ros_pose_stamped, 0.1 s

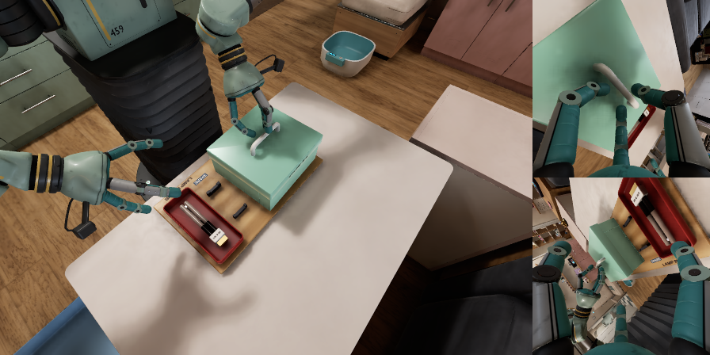R 475 -235 185, 35 68 -64, -87 -1 -49, 142, tips 0 -82 146, 71 41 146, -71 41 146. L 519 28 155, 59 -13 -80, 80 -4 60, 35, tips 0 25 147, 23 -14 147, -22 -12 147. Base. Camera 805 -278 610, -34 39 -86, 76 65 -1
right_pose: {position: {x: 0.4753, y: -0.2347, z: 0.1853}, orientation: {x: -0.706, y: 0.567, z: 0.084, w: 0.417}}
right_gripper: {position: 0.1421}
right_thumb: {thumb_x: 0.0000, thumb_y: -0.0822, thumb_z: 0.1460}
right_index: {index_x: 0.0710, index_y: 0.0413, index_z: 0.1463}
right_middle: {middle_x: -0.0712, middle_y: 0.0409, middle_z: 0.1465}
left_pose: {position: {x: 0.5192, y: 0.0280, z: 0.1549}, orientation: {x: 0.696, y: 0.643, z: 0.183, w: 0.262}}
left_gripper: {position: 0.0352}
left_thumb: {thumb_x: 0.0000, thumb_y: 0.0250, thumb_z: 0.1470}
left_index: {index_x: 0.0232, index_y: -0.0136, index_z: 0.1470}
left_middle: {middle_x: -0.0217, middle_y: -0.0124, middle_z: 0.1466}
base: {forward: 0.0000, left: 0.0000, turn_left: 0.000}

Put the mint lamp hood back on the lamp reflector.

right_pose: {position: {x: 0.4752, y: -0.2346, z: 0.1855}, orientation: {x: -0.706, y: 0.567, z: 0.084, w: 0.417}}
right_thumb: {thumb_x: 0.0000, thumb_y: -0.0821, thumb_z: 0.1460}
right_index: {index_x: 0.0708, index_y: 0.0413, index_z: 0.1463}
right_middle: {middle_x: -0.0709, middle_y: 0.0411, middle_z: 0.1465}
left_pose: {position: {x: 0.5073, y: 0.0480, z: 0.1829}, orientation: {x: 0.696, y: 0.643, z: 0.182, w: 0.262}}
left_gripper: {position: 0.0597}
left_thumb: {thumb_x: 0.0000, thumb_y: 0.0418, thumb_z: 0.1470}
left_index: {index_x: 0.0363, index_y: -0.0207, index_z: 0.1470}
left_middle: {middle_x: -0.0364, middle_y: -0.0205, middle_z: 0.1466}
